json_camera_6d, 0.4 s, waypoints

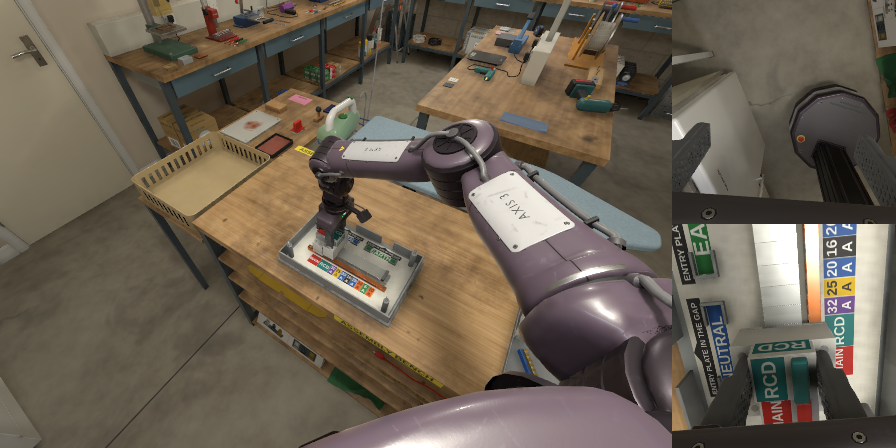R -1 35 825, -1 66 75, -56 62 -55, 44. L -513 199 322, 0 66 75, 84 -41 36, 110. Base. Head -21 49. Camera 1594, 0 -66 -75
{"right": {"position": [-0.001, 0.035, 0.825], "rotation": [0.830, 0.423, -0.363, -0.557, 0.624, -0.548], "gripper": 0.044}, "left": {"position": [-0.513, 0.199, 0.322], "rotation": [-0.547, -0.631, 0.551, 0.837, -0.412, 0.360], "gripper": 0.110}, "base": [0.000, 0.000, 0.000], "head": [-0.359, 0.850]}

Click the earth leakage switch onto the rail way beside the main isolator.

{"right": {"position": [-0.003, 0.039, 0.826], "rotation": [0.831, 0.424, -0.361, -0.557, 0.625, -0.548], "gripper": 0.035}, "left": {"position": [-0.512, 0.199, 0.321], "rotation": [-0.547, -0.630, 0.551, 0.837, -0.412, 0.359], "gripper": 0.110}, "base": [0.000, 0.000, 0.000], "head": [-0.359, 0.850]}
